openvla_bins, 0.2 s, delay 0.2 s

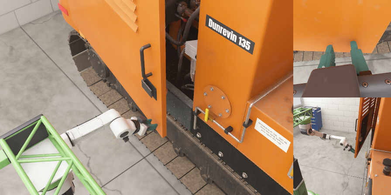R 27 134 1779, 65 -3 76, 66 52 -54, 33. Camera 2418, -5 -68 -73

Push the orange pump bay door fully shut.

152 116 137 131 132 130 89
